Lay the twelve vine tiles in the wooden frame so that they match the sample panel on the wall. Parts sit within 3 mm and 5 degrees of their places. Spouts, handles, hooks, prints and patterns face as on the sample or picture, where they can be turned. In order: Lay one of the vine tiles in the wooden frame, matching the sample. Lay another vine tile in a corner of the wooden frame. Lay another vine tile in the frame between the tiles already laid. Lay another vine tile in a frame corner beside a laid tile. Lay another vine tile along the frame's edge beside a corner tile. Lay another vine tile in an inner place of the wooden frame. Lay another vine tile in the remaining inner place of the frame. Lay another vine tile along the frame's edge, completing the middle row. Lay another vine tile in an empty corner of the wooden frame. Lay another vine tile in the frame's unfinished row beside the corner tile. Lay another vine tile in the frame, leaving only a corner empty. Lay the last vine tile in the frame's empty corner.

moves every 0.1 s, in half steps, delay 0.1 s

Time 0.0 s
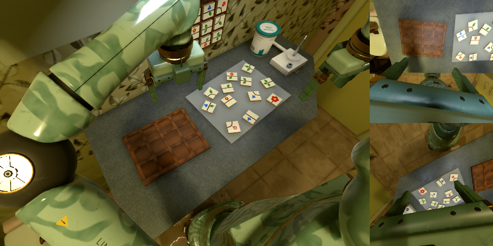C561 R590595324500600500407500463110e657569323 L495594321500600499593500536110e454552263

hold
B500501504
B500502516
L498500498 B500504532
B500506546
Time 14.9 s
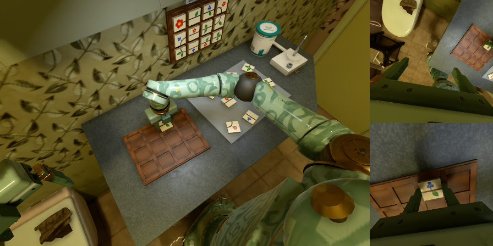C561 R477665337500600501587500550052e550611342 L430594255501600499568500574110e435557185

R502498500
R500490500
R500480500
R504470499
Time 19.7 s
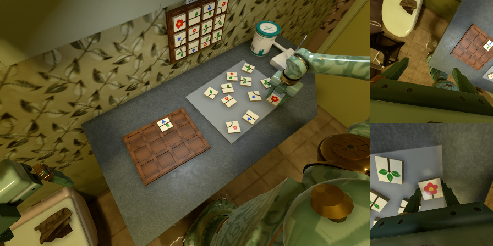C561 R599666370500600500570500429051e647583322 L431594255501600500568500574110e435557185

hold
R500492500
R500482498
R498470498500498500500
R493462497500496500500
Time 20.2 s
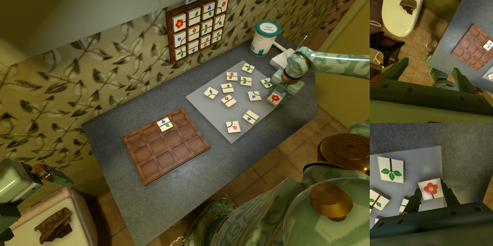C561 R599664370500600500570500429051e647583322 L431594255501600499568500574110e435557185

R479458493500488500500
R462460487500478500500
R441470483500468500500
R424482477500460500500
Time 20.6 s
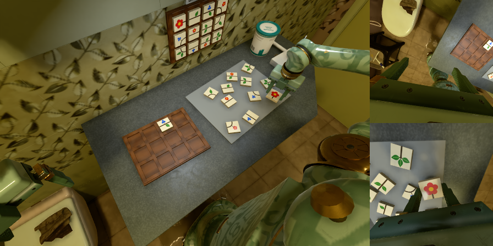C561 R593655368500600500578500438051e647581322 L431594255501600499568500574110e435557185

R408492469500452500500
R398498465500444500500
R389500464498438500500
R383500463498436500500
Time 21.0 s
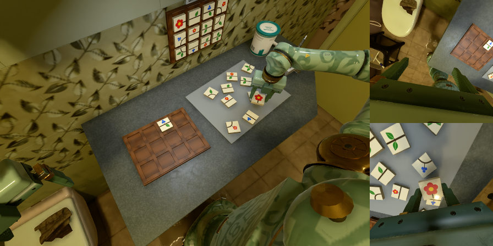C561 R572653361501600501596500473051e640587331 L431594255501600499568500574110e435557185

R379500461500434500500
R379500461500436500500e401556557
R379500459500436502500e390544549
R379498461500434502500e385536539
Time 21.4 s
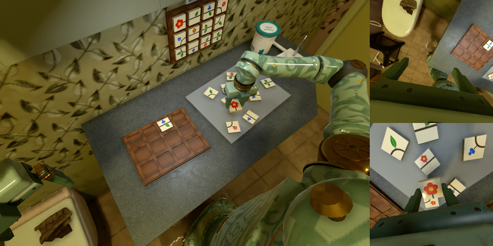C561 R546653352501600501597499523051e621602344 L431594255501600499568500574110e435557185

R381500459498434500500e379526532
R381500459500434500500
R379500461500434502500
R379500461498434502500
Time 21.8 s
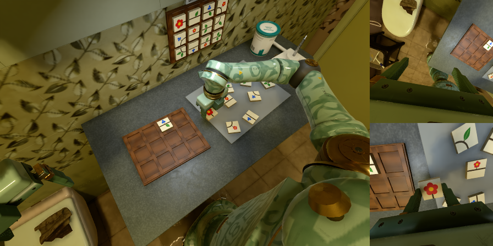C561 R519654343501600501574499568051e594607352 L430594255501600499568500574110e435557185

R381500461500434500500 L502498498
R381500459500434502500
R381498459498436502500
R381500461500434502500
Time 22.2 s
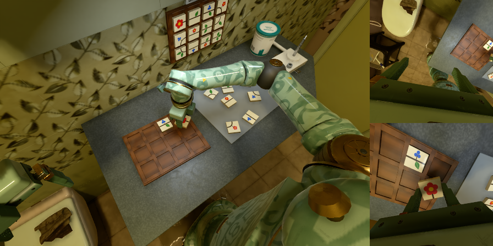C561 R496654336501600500537499593051e567606350 L430594255501600499568500574110e435557185

R381504463500434502500
R386508464500438502500
R394512465500442502500
R406516469498448502500
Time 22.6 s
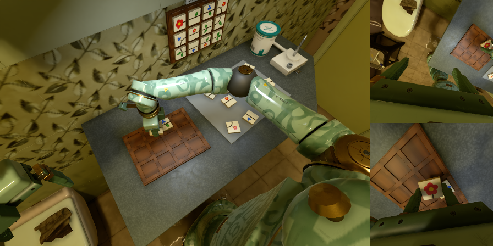C561 R467655326501600500483500599051e541602339 L430594255501600499568500574110e435557185

R422518475498456502500
R437518481500466502500
R454516489500476502500
R473512494500486502500
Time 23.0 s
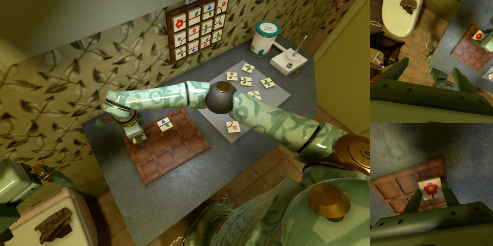C561 R451658320501600500453500588051e525601324 L430594255501600499568500574110e435557185

R488506498500494502500
hold
hold
R502500500
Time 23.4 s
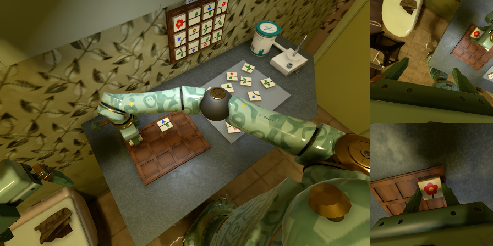C561 R448660320500600500449500586051e521601319 L431594255501600499568500574110e435557185

hold
hold
R502504500
R502508498
R499512496
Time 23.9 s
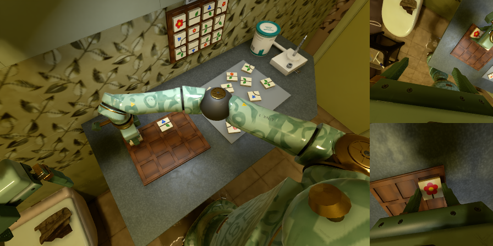C561 R448660320500600500449500586051e521601319 L430594255501600499568500574110e435557185

R499514496
R502514498
R502512500
R502508500
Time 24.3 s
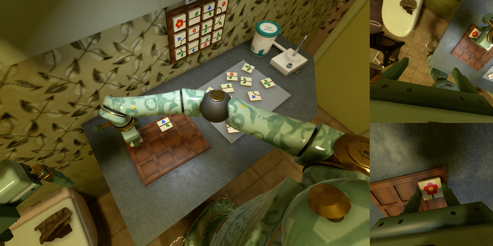C561 R448663319500600500449500586051e521603319 L430594255501600499568500574110e435557185

R500504498
R500502498
hold
hold
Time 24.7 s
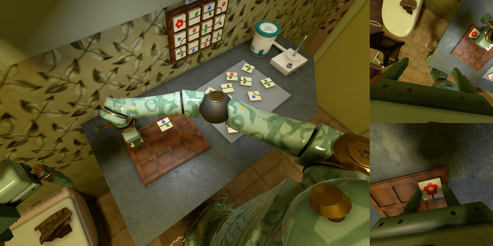C561 R448665319500600500449500586051e521604318 L431594255501600500568500574110e435557185

R500498500
hold
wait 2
R502500500500500500503
hold
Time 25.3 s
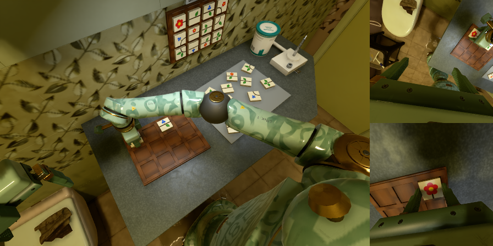C561 R448665319500600500449500586051e521604318 L430594255501600499568500574110e435557185

R502496500
R502488500
R502480500
R504470501500502500500
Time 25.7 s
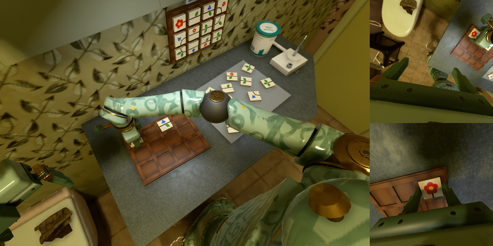C561 R448664319500600500449500586054e521603319 L430594255501600499568500574110e435557185

R513464506500508500500
R527462518500516500500
R545468530500524500511
R565482541500534500500
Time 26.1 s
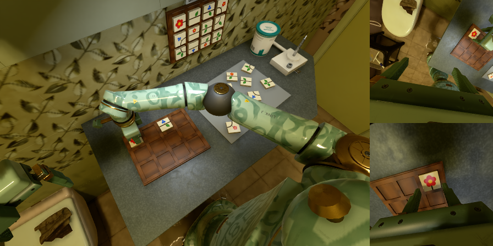C561 R451657321500600500455500589054e524599324 L430594254501600500568500574110e435557185

R580492551498544500500
R594496559498550500500
R600498564500554500500
R603500566500556498500e597516554
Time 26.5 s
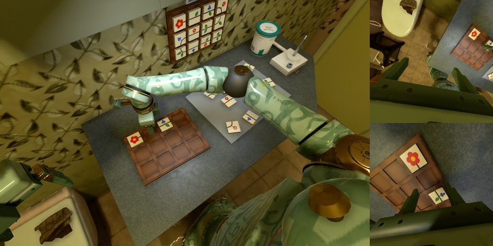C561 R467654332499600500484500599065e541599339 L430594255501600500568500574110e435557185

R605502567498556498500
R605500567500556500500
R603500566500556500500
R603500566500558498500
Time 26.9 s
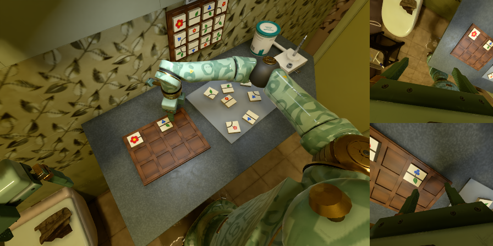C561 R489654347499600501526500597065e563602350 L430594255501600500568500574110e435557185

R603500566500556498500
R603500566500556500500
R603502566500556500500
R601504566500554498500
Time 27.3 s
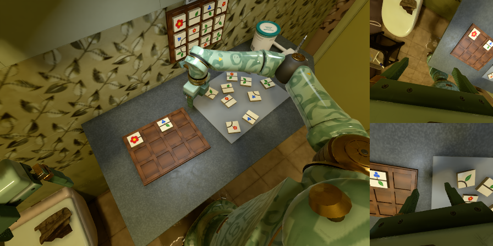C561 R512654362499600501565500576065e585603353 L430594255501600500568500574110e435557185

R601508566500554498500
R596512563500552500500
R589518556500548500500
R576518549502542498500
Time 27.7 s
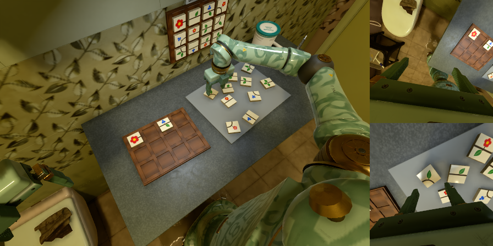C561 R533656376499600500590500543065e602603351 L431594255501600500568500574110e435557185

R560516540502532498500
R540512526500522500500
R524508515500512500500
hold
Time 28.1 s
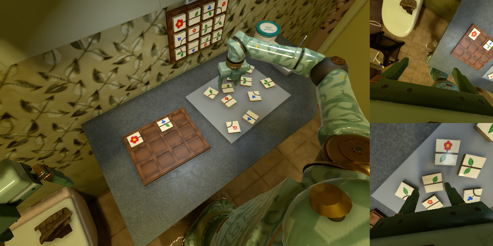C561 R546659385500600500598500521065e610603349 L431594255501600500568500574110e435557185

R502500500502502500500
hold
R500498500500500500500
hold
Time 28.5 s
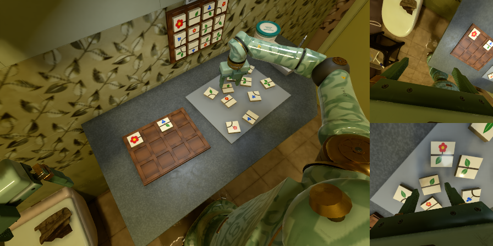C561 R548660386500600501599500516065e611603349 L431594255501600499568500574110e435557185

hold
R498504500
R498510500500498500500
R498514500
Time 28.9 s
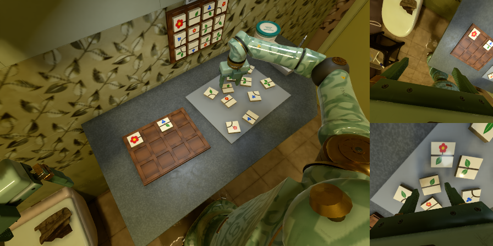C561 R548660386500600500599500517065e611603349 L431594255501600499568500574110e435557185

R498516500
R498516500
R500514500
R500510500
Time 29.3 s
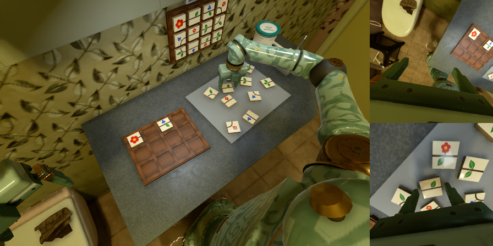C561 R547664387500600500598500517065e610604349 L431594255501600499568500574110e435557185

R502506500500500500484
R502504500
hold
R500500498500500500497
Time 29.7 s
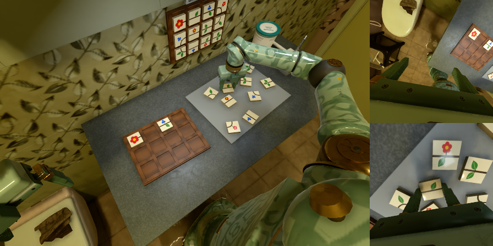C561 R547666387500600500598500517051e610605349 L431594255501600499568500574110e435557185

R500498498
R500492500
R500482500
R497470496
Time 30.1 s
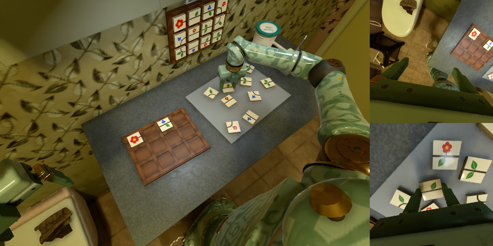C561 R547665387500600500598500517051e610605349 L431594255501600499568500574110e435557185

R491460493
R473458482500496500500
R453460467500494500500
R430470452500492500500
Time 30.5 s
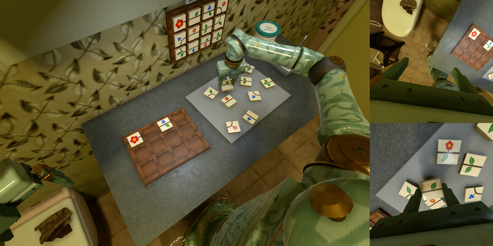C561 R543657384500600500598500519051e609603349 L431594255501600499568500574110e435557185

R414482440500490500500
R403492434500488500500
R399498430500488500500
R396500428500488500500
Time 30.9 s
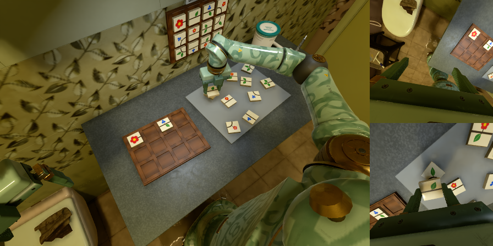C561 R524653371500600501596499527051e597603352 L431594255501600499568500574110e435557185

R396498428500486502500
R396498428498486502500
R396500428498488500500
R396504428500488500500
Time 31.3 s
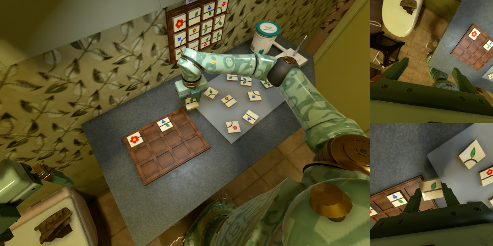C561 R501653355500600500593500537051e576605352 L431594255501600499568500574110e435557185

R398508428500488502500
R399512430500488502500
R401516432500488502500
R410518439500488502500e411514448
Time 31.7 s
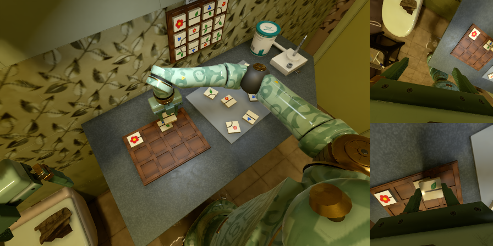C561 R478656339501600500589499545051e554606346 L431594255501600499568500574110e435557185

R424516449500490502500
R446514462500494502500
R466510477500496502500
R485504492
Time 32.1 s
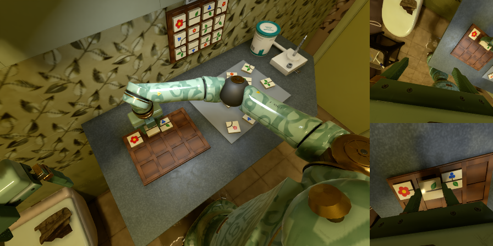C561 R464659328501600500586499550051e537608335 L430594255501600499568500574110e435557185

hold
hold
R502500500
hold
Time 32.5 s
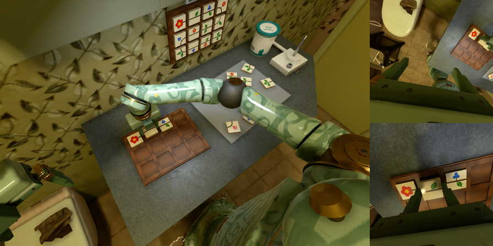C561 R462660328500600500586500551051e535608333 L431594255501600499568500574110e435557185

hold
hold
R502498500
hold
R502498500
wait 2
R500504500
R500510502
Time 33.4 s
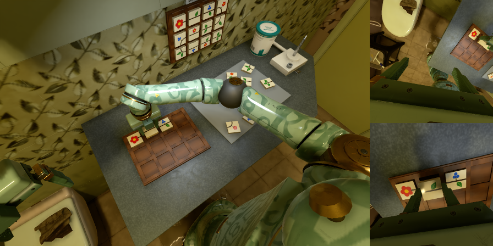C561 R462660328500600500586500551051e535608334 L430594255501600499568500574110e435557185

R500512502e498498500
R500514500e498496500
R500514500
R500512498
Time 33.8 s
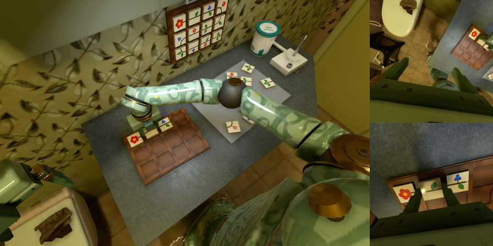C561 R462662328500600500586500551051e535608334 L430594255501600499568500574110e435557185

R500510500
R502506500
R502502500
hold
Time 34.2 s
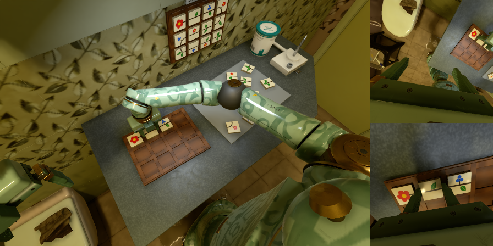C561 R462665328500600500586500551051e535609333 L431594255501600500568500574110e435557185

hold
R500502500500500500503
hold
R500496500
R502486500
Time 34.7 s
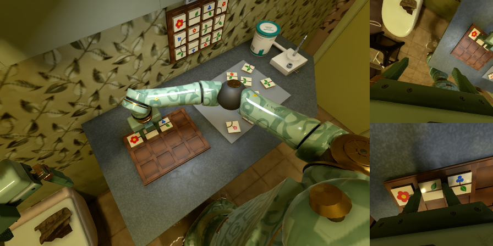C561 R462665328500600500586500551054e535609333 L430594255501600499568500574110e435557185

R504474499
R506466499
R522462501500504500500
R547462501500508500500
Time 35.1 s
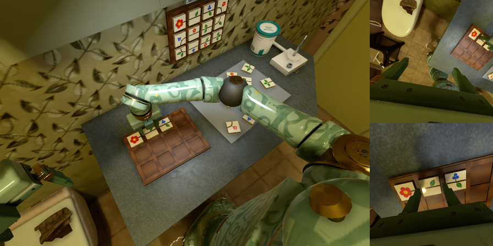C561 R463660328500600500586500551054e536607334 L431594255501600499568500574110e435557185

R573470503500510500512
R596482506500512500500
R610492506498516500500
R616496505498518498500
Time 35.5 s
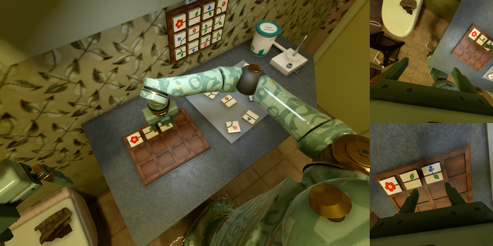C561 R480654330499600501590500543066e549605344 L431594255501600500568500574110e435557185

R620498506500516498500
R620498506500516498500
R620502506498518498500
R620506506498518498500
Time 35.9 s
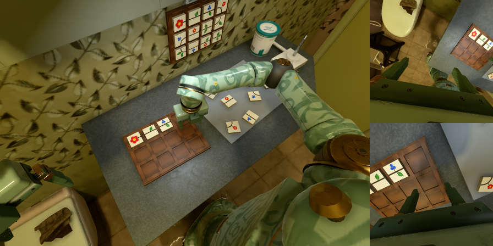C561 R506654331499600501595500531066e573606351 L431594255501600500568500574110e435557185

R620510506500516498500
R620514506500516498500
R614518505500516498500
R604520505500514498500
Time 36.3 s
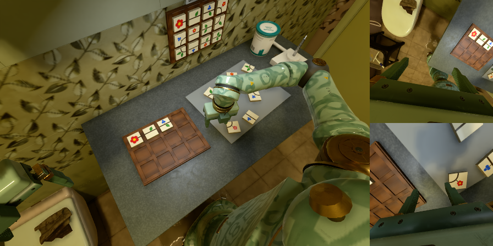C561 R532656333499600501598500519066e600606351 L431594255501600500568500574110e435557185

R581516504498512498500
R557510502498508498500
R533506501500504498500
hold
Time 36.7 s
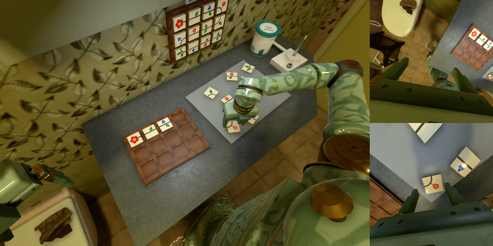C561 R548660334500600500599500511066e619603345 L431594255501600500568500574110e435557185

hold
R500500500
hold
R500502500
R500508502
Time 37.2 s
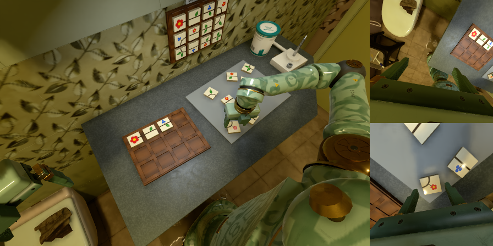C561 R548660334500600500599500511066e620602345 L431594255501600499568500574110e435557185

R500514502
R500516502
R500516500
R500516500
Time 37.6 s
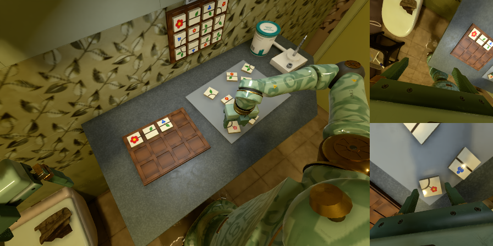C561 R548662335501600500599499511066e620603345 L431594255501600499568500574110e435557185

R500514500
R500510500
R500504500500500500483
hold
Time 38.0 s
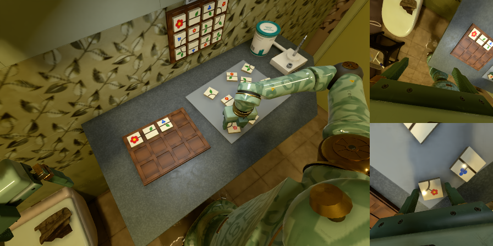C561 R548666335500600500599500511066e620604345 L431594255501600499568500574110e435557185

R502500498
R502500498500500502497
R500496500
R500488500
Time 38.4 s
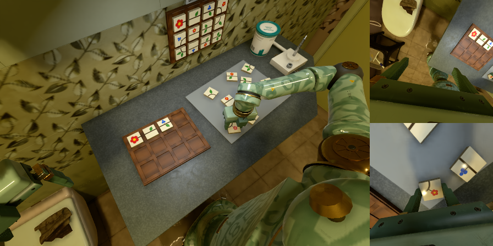C561 R548666335500600500599500511051e620604345 L431594255501600499568500574110e435557185

R498476500500498500500
R496464501500496500500
R486458502500486500500
R470458504500470500500
